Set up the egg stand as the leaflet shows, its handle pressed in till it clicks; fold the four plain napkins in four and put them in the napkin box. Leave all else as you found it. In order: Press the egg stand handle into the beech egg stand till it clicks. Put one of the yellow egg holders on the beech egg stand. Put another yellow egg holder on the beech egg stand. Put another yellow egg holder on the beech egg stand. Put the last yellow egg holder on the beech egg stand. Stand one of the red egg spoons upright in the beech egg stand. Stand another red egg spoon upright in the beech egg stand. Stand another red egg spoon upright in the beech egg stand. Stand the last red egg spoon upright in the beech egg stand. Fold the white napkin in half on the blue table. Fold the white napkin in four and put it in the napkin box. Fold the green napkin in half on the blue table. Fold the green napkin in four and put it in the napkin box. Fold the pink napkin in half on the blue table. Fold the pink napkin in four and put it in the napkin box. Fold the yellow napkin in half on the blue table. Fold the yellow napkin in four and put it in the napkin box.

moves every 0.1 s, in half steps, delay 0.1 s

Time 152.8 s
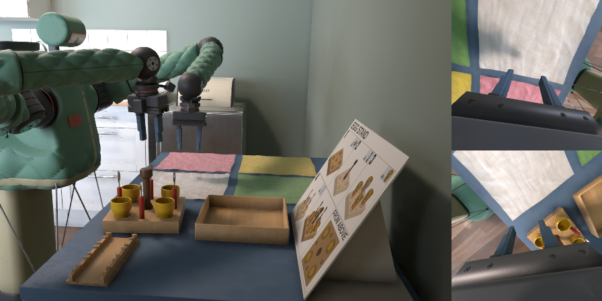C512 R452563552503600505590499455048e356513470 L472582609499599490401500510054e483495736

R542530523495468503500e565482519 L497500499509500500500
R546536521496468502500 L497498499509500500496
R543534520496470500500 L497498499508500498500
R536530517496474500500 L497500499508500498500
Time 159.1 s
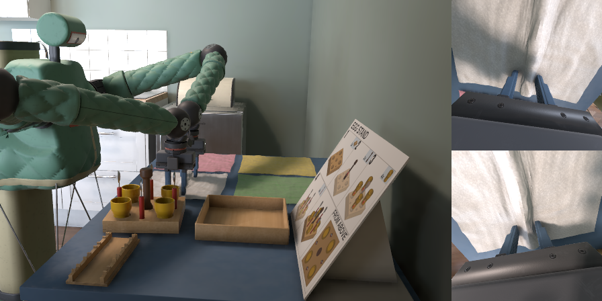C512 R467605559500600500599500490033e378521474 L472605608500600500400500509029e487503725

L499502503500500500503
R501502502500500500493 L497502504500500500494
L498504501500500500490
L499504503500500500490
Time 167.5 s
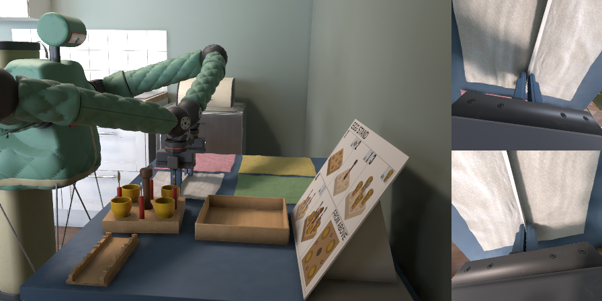C512 R467603559500600500599500490002e377521474 L472603608500600500400500510006e487503726

R499460503 L497462504
R499456503 L497458504
R498458501498500501500 L498458501e495486498
R498464501 L498464501
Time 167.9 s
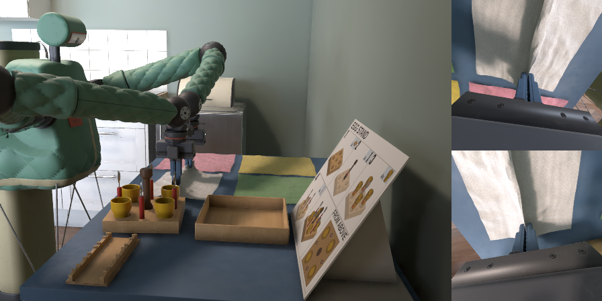C512 R467595559500600500599500490002e376518474 L472595608500600500400500510002e485499727

R498474501 L499474503
R499484503e506492503 L499484503
R499492503
hold
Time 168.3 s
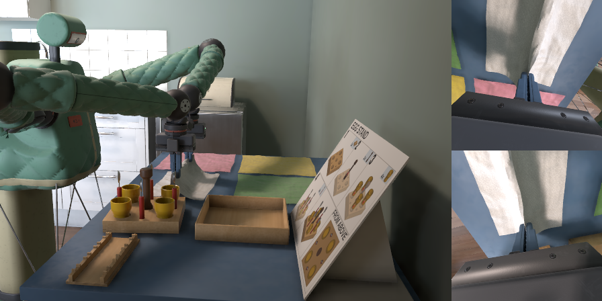C512 R467591559500600500599500490002e376516474 L472591608500600500400500510002e485497728

hold
hold
R496492502 L496492502
R496484502 L496486502
R495474503 L495474503
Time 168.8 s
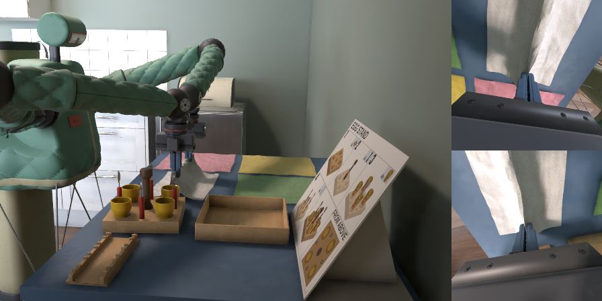C512 R467590559500600500599500490002e375516474 L472590608500600500400500510002e484497728

R492466502500498500500 L493466504
R490458503 L491458505e494484501
R488452502 L489454504
R485452501 L484452504
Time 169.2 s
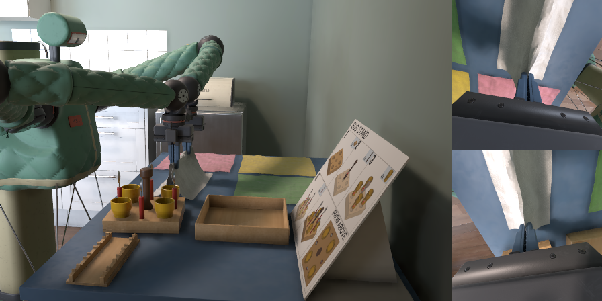C512 R465582559500600500600500491002e373514474 L470582608500600500400500510002e482492730

R480454502 L481456506
R475458505e488490500 L476458506
R471462505500500500500e483490498 L470462507
R470466503e486494499 L469468506
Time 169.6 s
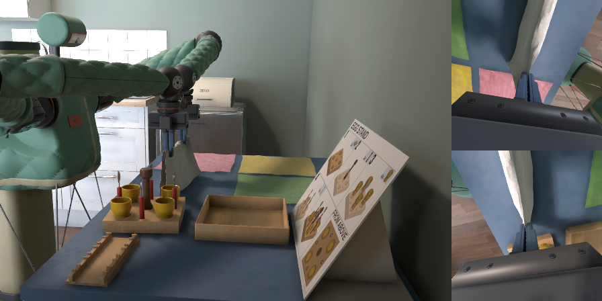C512 R460574559500600500600500491002e369512473 L465574609500600500400500510002e480488731

R472470504 L471472505
R479480503 L480480504
R488488502 L489488504500502500500
R494492501
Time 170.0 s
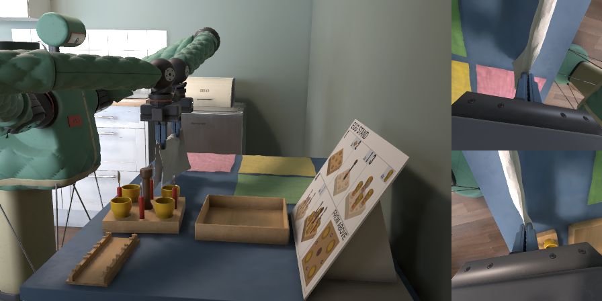C512 R456569560500600500600500491002e365511472 L461569609500600500401500510002e479486731

L497496504
hold
hold
hold
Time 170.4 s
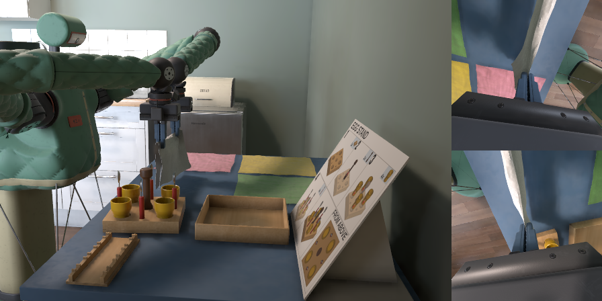C512 R455569560500600500600500491002e365511472 L460569609500600500401500511002e479486731

hold
hold
hold
hold
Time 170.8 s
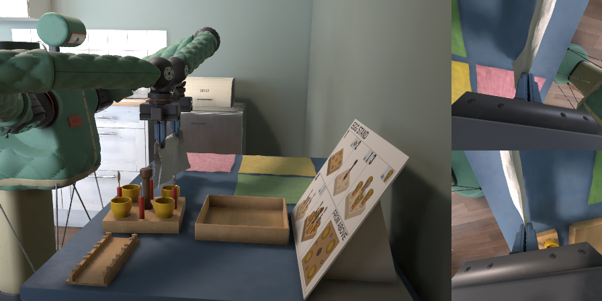C512 R455569560500600500600500491002e365511472 L460569609500600500401500511002e479486731

hold
hold
hold
hold
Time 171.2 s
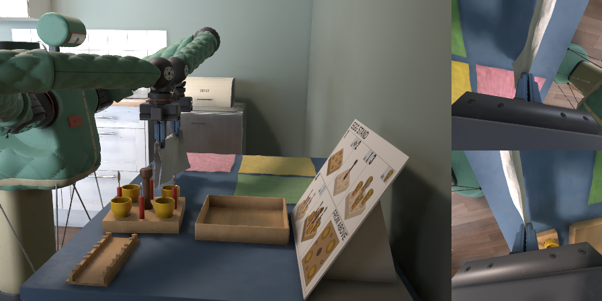C512 R455569560500600500600500491002e365511472 L460569609500600500401500511002e479486731

hold
hold
hold
hold
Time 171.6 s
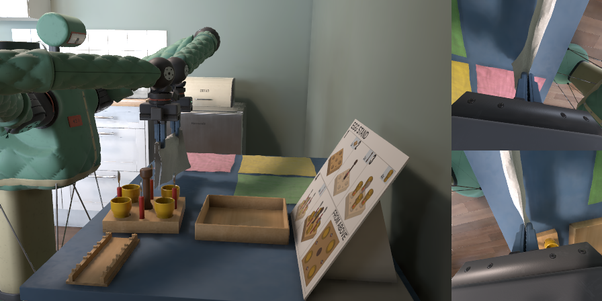C512 R455569560500600500600500491002e365511472 L460569609500600500401500511002e479486731

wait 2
R503500501 L504500503
R507504501 L508504502
R516508500499500503500 L515510503501498502500e507512492
R523514501500500504500 L523516501502498504500
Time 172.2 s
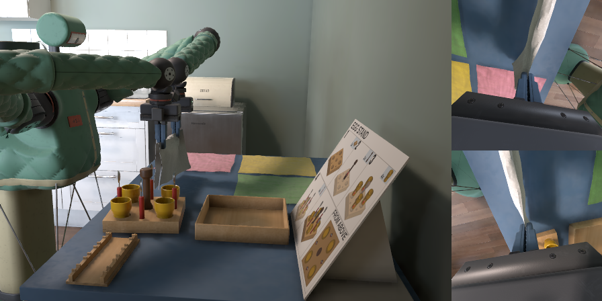C512 R457570560500600500600500491002e367511473 L462570609500600500401500510002e479486731

R530518500500500504500 L530518500500500504500
R533522498500502504500 L534522500500500504500
R533520498500502504500 L534520500501500506500
R533520498498500505500e543498515 L531522499501500506500
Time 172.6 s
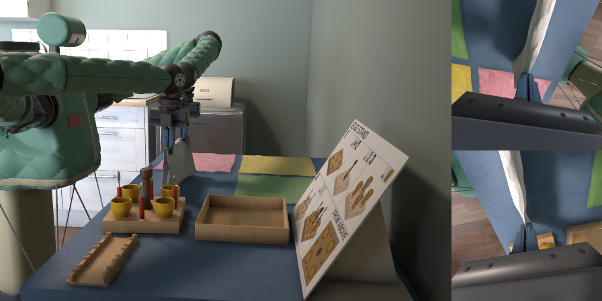C512 R463574559496600501599504490002e373512475 L468574609496600501401496510002e482492731

R533520498499500507500e546498518 L533520498501500506500
R534518500499500507500e545502516 L532518501499500507500
R533518498500500509500e545504516 L534518500500500509500
R533518498500500509500 L534518500500500509500
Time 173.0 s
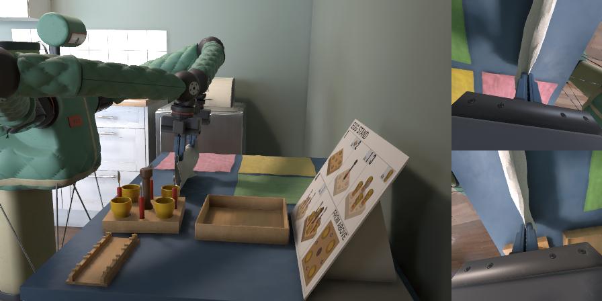C512 R471579558490599501599510490002e381511478 L476579608490600501401490510002e485498731

R533518498500500509500 L534518500501500511500e513532486
R533518498500500509500 L534518500501500511500e513532486
R533518498501500511500 L532518501501500511500
R531518499501500511500 L530520500500500509500
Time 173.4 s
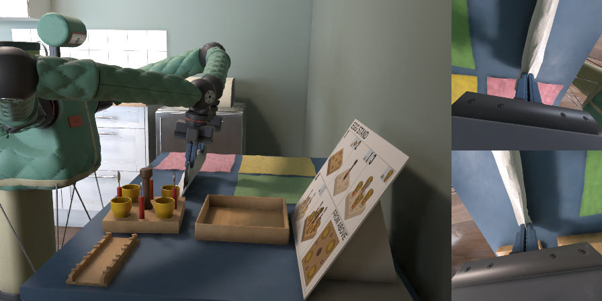C512 R478584558483598502598518490002e390512481 L484584607482598502402482510002e487504730

R531520499501500511500 L530522500500500509500
R529522498501500511500 L530524500501500511500
R527524499500500509500 L530524500501500511500
R527524499499500510500 L528526501501500511500
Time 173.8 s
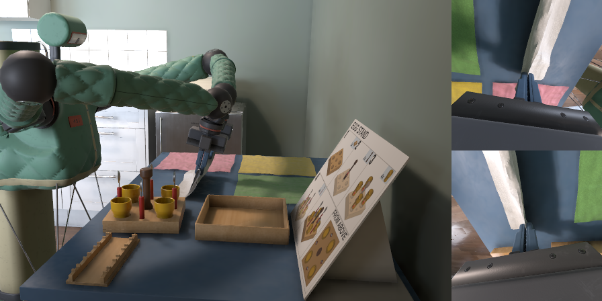C512 R486590557474596503596527490002e398514485 L491590606474596502404474510002e489511728

R527524499500500512500e551512527 L526526502501500511500e511538478
R527526499501500511500e552516528 L525526500502500512500
R524526498501500511500e548520526 L525526500502500512500
R524528498500500512500e549522528 L525528500501500511500
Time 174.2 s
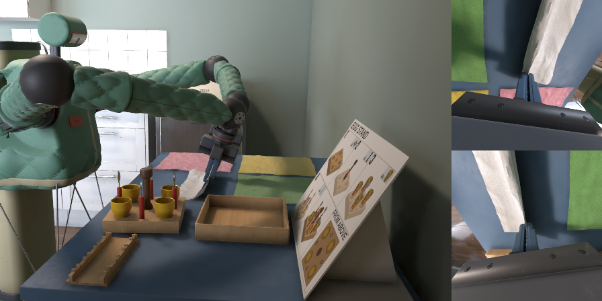C512 R492595556466594504594534490002e406516489 L496595606466594504406466509002e491518725

R521524497500500512500e547522527 L521526500500500509500
R518522499500500509500e541520525 L517522502500500509500
R511512499501500506500e531516519 L513514502501500506500
R504508500e527518515 L505506502500500504500
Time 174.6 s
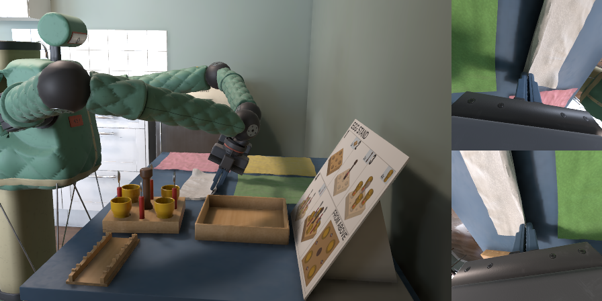C512 R496602556459591505590542491002e412519493 L501602606459591504409459509002e492523723

L501500502
hold
hold
R501494502498500501520 L499494503502500499520
